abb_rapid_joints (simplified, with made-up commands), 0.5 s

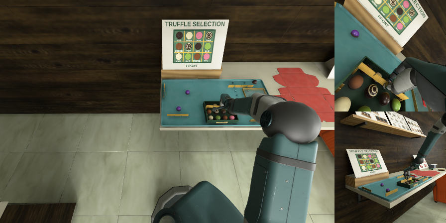R joints -41 52 93 -10 -5, 548 446 58, 13 5 -99, 70 71 12, 0, tips 16 40 124, 17 52 125, 6 45 63. Torso joints 710. Base. Head 55 58. Camera -20 230 797, 30 43 -85, 82 -57 0
MoveAbsJ [-41.4,52.2,93.3,-9.8,-4.9], v10, fine, tool0;
g_MoveTo 0.0;
Set_thumb [16.2,39.8,124.0];
Set_index [17.2,51.7,125.2];
Set_middle [6.4,44.8,62.7];
Set_torso [710.1];
Set_base [0.0,0.0,0.0];
Set_head [54.9,58.1];

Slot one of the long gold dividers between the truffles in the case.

MoveAbsJ [-41.6,52.3,91.5,-5.9,-7.3], v40, fine, tool0;
Set_thumb [18.5,50.0,120.7];
Set_index [18.3,41.0,121.0];
Set_middle [6.3,44.8,63.4];
Set_base [-0.2,0.0,0.0];
Set_head [54.8,58.1];
